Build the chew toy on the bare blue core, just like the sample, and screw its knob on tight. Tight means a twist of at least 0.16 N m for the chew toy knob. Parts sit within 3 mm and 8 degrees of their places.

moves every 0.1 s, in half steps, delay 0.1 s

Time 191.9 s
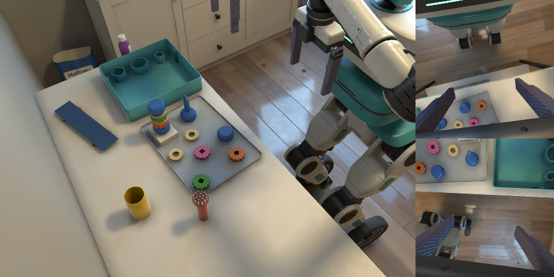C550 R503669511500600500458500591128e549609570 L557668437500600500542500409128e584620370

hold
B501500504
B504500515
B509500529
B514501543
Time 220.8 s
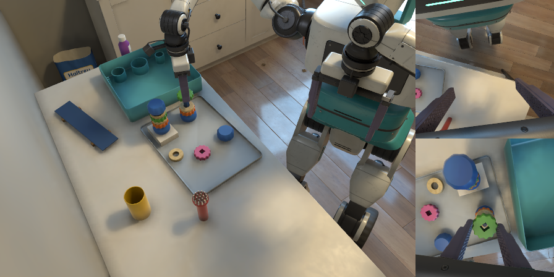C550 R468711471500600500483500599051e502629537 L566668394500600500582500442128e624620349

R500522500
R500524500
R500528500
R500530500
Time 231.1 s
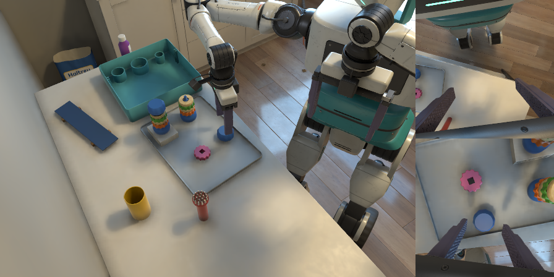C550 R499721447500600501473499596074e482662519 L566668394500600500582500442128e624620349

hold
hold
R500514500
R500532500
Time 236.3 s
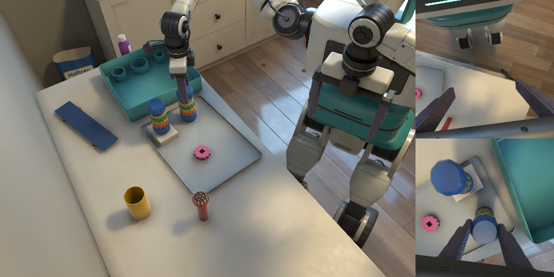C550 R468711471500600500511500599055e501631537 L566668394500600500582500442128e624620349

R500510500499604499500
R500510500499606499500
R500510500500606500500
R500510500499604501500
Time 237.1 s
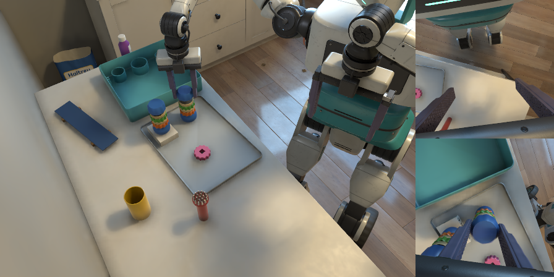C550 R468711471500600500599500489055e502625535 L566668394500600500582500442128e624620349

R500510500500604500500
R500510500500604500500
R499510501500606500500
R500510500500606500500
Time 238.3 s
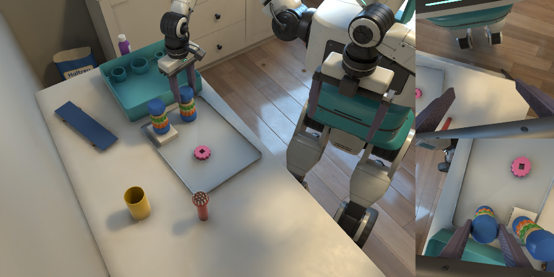C550 R468712471500600500422500437055e506608524 L566668394500600500582500442128e624620349

R500510500500598500500
R500508500500562500500
hold
hold
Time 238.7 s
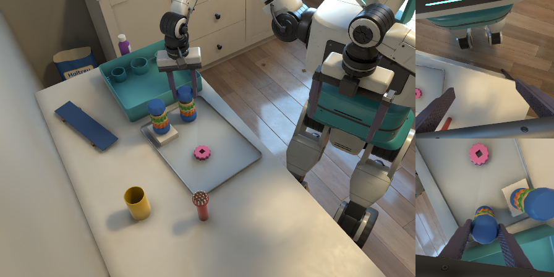C550 R468712471500600500400500497055e507601518 L566668394500600500582500442128e624620349

R500508500500502500500
hold
hold
R500502500 L485512513508492500460
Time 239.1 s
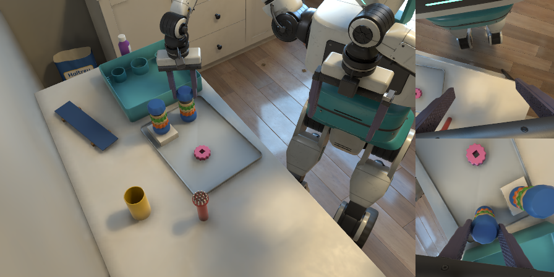C550 R468712471500600500400500500055e507601517 L566668394500600500582500442128e624620349

R503496500e502508513 L471526527514486500460
R503490500e503512520 L461536537520480500460
R503484497e504508518 L455540546525476500460
R508482494 L451542547527474501500
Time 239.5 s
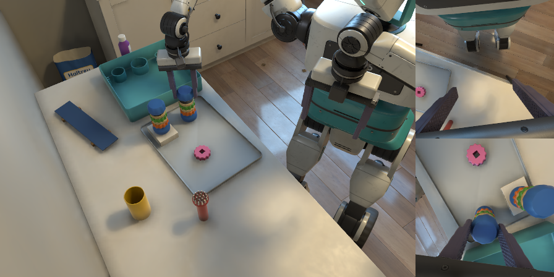C550 R468711471500600500400500500055e508603519 L561673399500600509587505451105e620623349

R515484493 L448544547528474503500
R521484490 L451544547528474503500
R527484487e509502511 L451542547527472501500
R530486484e503512520 L450542546527472501500
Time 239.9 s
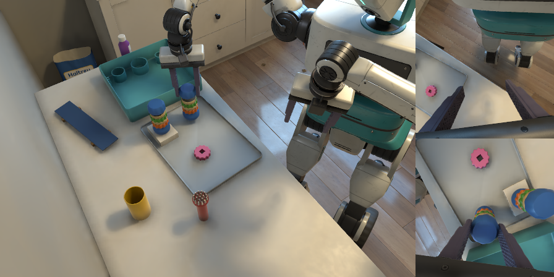C550 R471708469500600501400500500055e510601520 L550683409496595530595513471087e614632348

R528488486 L448540547527474501500
R531490486 L448542544525474503500
R532492484 L448540544527474504500
R534494483499500499500 L448540544528474503500
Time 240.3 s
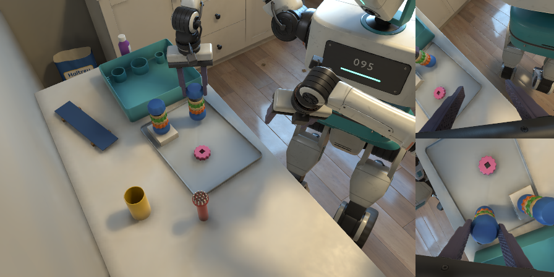C550 R477705466500600501400500500055e511602523 L539692419488588546598517494087e609642348

R535496484 L448540544527474501500e484546504
R532496484e500504506 L448540544527474501500e487544504
R532494484e492514511 L447540543525474503500
R532494484e493510507 L447540543525472503500
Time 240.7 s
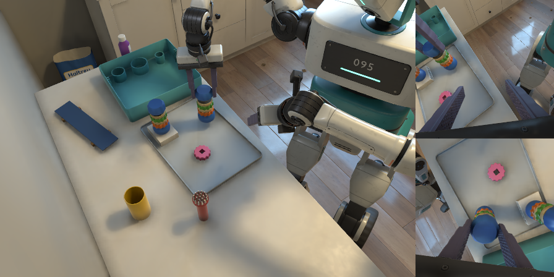C550 R485704462500600500400500500055e513601522 L527701429477577560597516516087e606653348

R531494486e500502500 L447538543527472501500
R530496487 L448538542528474503500
R525496488 L447540540528474503500
R518496490 L447538540527474501500
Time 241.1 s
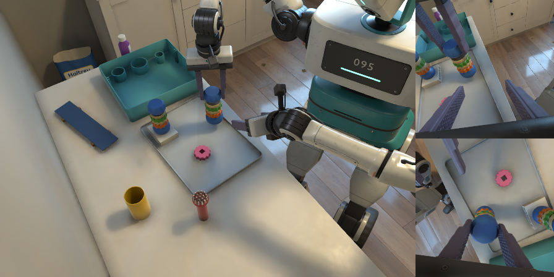C550 R491704459500600500400500500055e512601523 L516709439464564568592511538087e603665351

R514496491 L448538539524474501500
R515498493 L455532534521476501500
R514498494 L462528527518480501500
R507496496 L471522524
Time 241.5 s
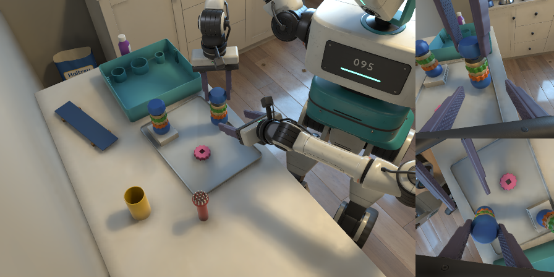C550 R495703457500600500400500500055e512600521 L505717447451550571583502556087e599676357

L476520527
R500498500 L473522533
L474524536
L475522534
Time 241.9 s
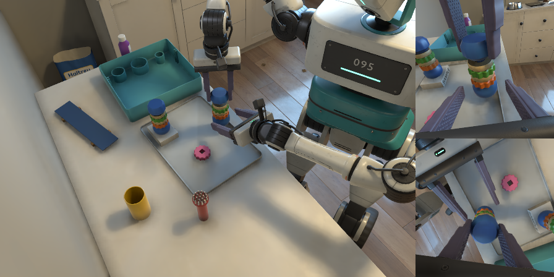C550 R496703457500600500400500500055e512600521 L498722454448547571580500560087e595680363

L479520527
L487512516
hold
L500500500
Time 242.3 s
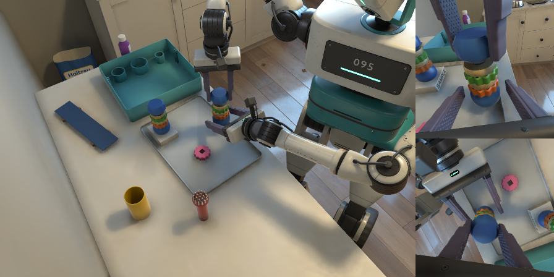C550 R496703457500600500400500500055e513600521 L494726460448547571580500559087e591683370

L501500499501498501460
hold
L500500500500500500500
hold
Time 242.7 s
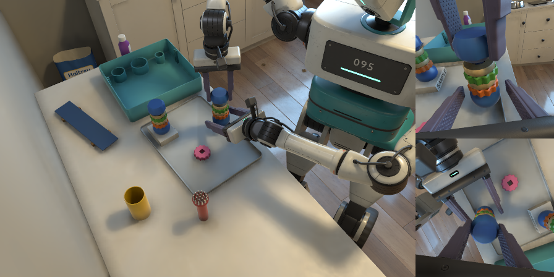C550 R496703457500600500400500500055e513600521 L494726459447547571580500560081e591683369

hold
hold
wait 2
R500502500500500500511
hold
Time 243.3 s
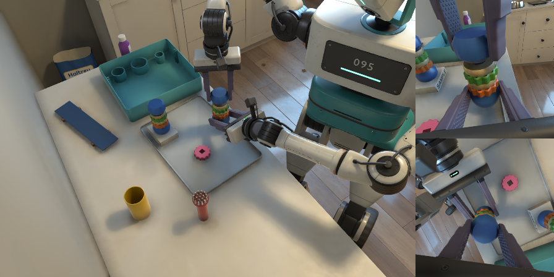C550 R496703457500600500400500500055e513600521 L494726460447547571580500560057e591683369

hold
hold
hold
hold
R500500500500476500500
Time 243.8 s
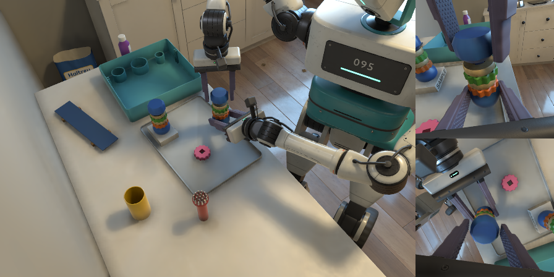C550 R496703457500600500400500500066e512600521 L494726460447547571580500560057e591683369

R500498500500434500500
R500500500500406500500
R500500500500400500500
R500500500500398500500
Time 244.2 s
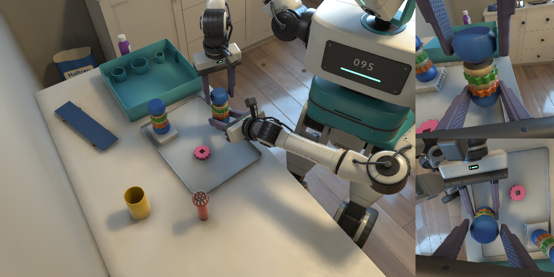C550 R496703457500600500409500459066e509606525 L494726460447547571580500560057e591683369

R500500500500398500500
R500500500501398501500
R500500500501398501500
R500500500500398500500
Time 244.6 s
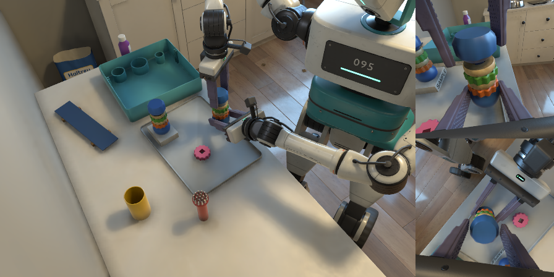C550 R496703457500600500463500407066e503616529 L494726460447547571580500560057e591683369

R500500500500398500500
R500500500500398500500
R501500501500398500500
R501500501500398500500
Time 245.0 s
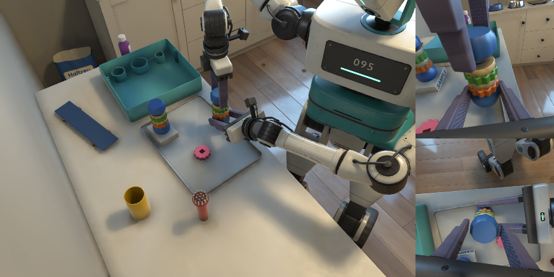C550 R496703457500600500539500408066e498625531 L494726460447547571580500560057e591683369

R501500499500398500500
R501500499500398500500
R500500500500398500500
R500500500500396500500
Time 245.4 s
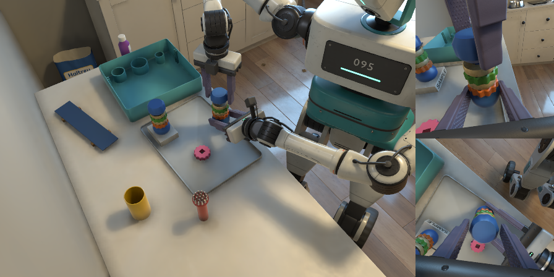C550 R496703457500600500592500462066e495633532 L494726460447547571580500560057e591683369

R500500500500396500500
R500500500501398501500
R500500500501398501500
R500500500500398500500
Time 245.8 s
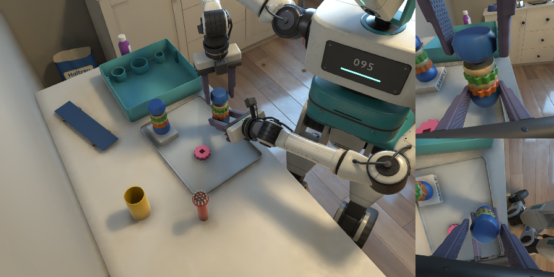C550 R496703457500600500593500538066e493638532 L494726460447547571580500560057e591683369

R501500501501398499500
R501500501501398499500
R500500500500398500500
R499500501500398500500
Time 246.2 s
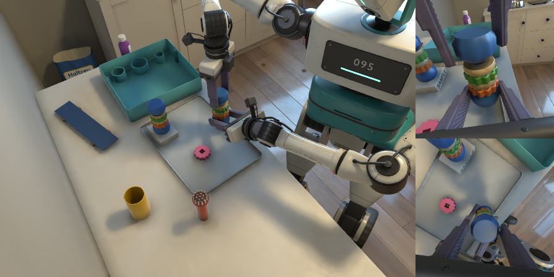C550 R496703457500600500539500592066e492641531 L494726460447547571580500560057e591683369

R500500500500398500500
R500500500500398500500
R500500500500396500500
R500500500500420500500
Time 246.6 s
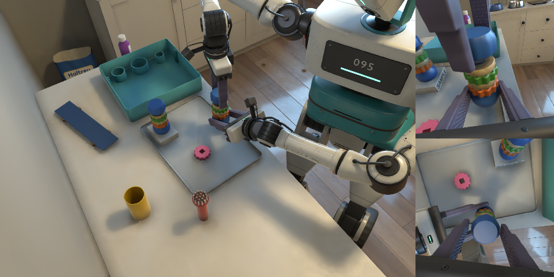C550 R496703457500600500464500593066e491643531 L494726460447547571580500560057e591683369

R500500500501462501500
hold
R500500500500500500500
R500500500500502500478
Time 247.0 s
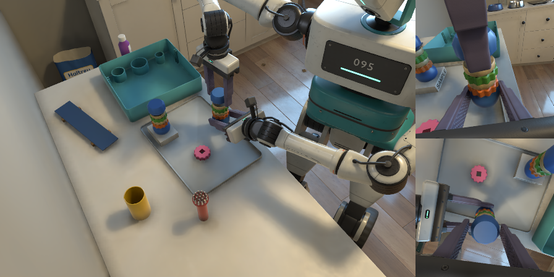C550 R496703457500600500433500574066e491645531 L494726460447547571580500560057e591683369

hold
R501500501500500500500
hold
hold
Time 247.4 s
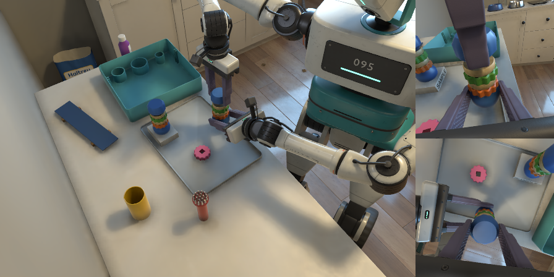C550 R496703457500600500433500574055e491644531 L494726460447547571580500560057e591683369

hold
R501500499500524500500
R500500500500568500500
R500502500499600499500
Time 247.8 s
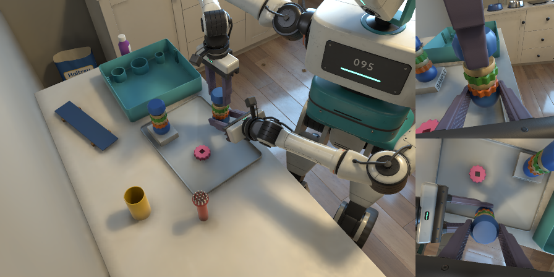C550 R496703457500600500438499579055e491644531 L494726460447547571580500560057e591683369

R500500500499608499500
R501500499500610500500
R501500499500610500500
R500500500500610500500
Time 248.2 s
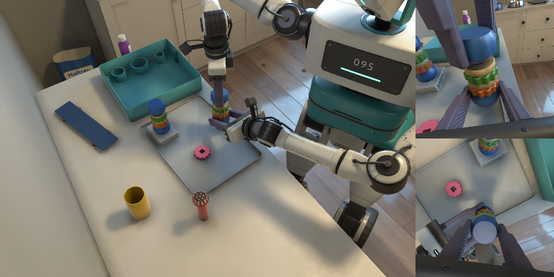C550 R496703457500600500512500599055e492642531 L494726460447547571580500560057e591683369

R500500500500610500500
R500500500500610500500
R500500500499610501500
R500500500499608501500
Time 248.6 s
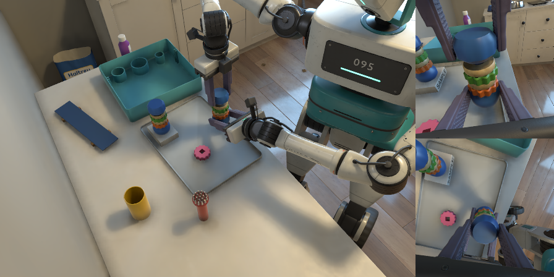C550 R496703457500600500582499558055e493639532 L494726460447547571580500560057e591684369

R500500500500608500500
R500502500500610500500
R500502500501610501500e506480497
R500500500501610501500
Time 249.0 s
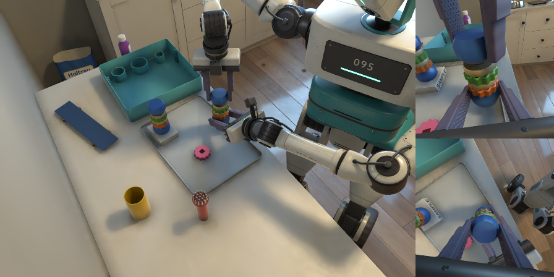C550 R496703457501600500598499479055e495633532 L494727460447547571580500560057e591683369

R500500500501610501500
R500500500500610500500
R500500500500610500500
R500500500501610501500
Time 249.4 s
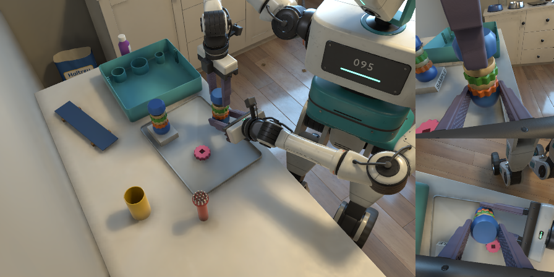C550 R496703457500600500551500414055e497627531 L494726460447547571580500560057e591684369

R500500500501608501500
R500502500500608500500
R499500501500610500500
R500500500500610500500
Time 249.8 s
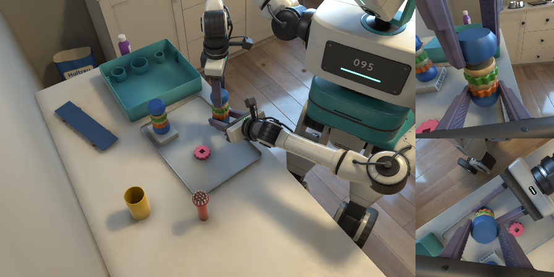C550 R496703457500600500471500404055e502618530 L494726460447547571580500560057e591684370

R500500500500610500500
R501500501500610500500
R501500501500610500500
R500500500500584500500
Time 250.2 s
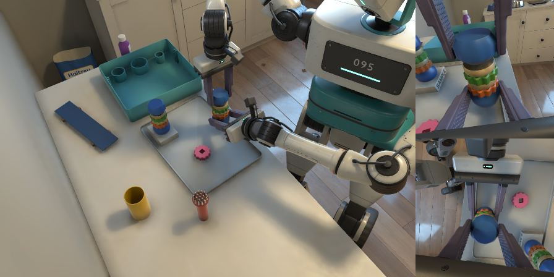C550 R496703457500600500409500457055e508607526 L494726460447547571580500560057e591683370

R500500500501540499500
hold
hold
R501500501500500500511
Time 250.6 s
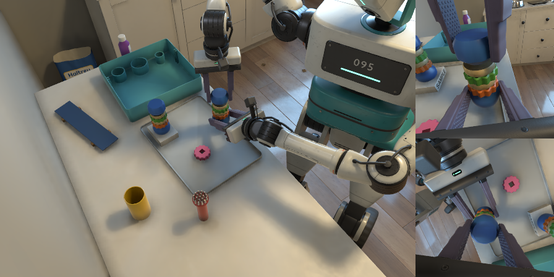C550 R496703457500600500400500495055e511602522 L494726460447547571580500560057e591683369

hold
hold
R500500500
hold
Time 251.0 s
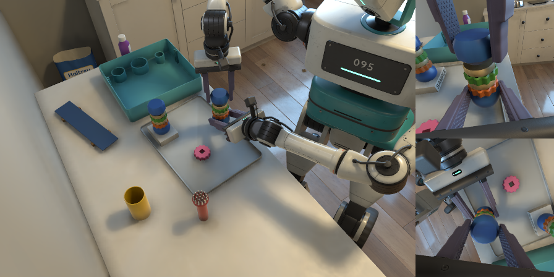C550 R496704457500600500400500495066e511602522 L494726460447547571580500560057e591683369

hold
R500500500500492500500
R500500500500456500500
R500500500500420500500e472542526
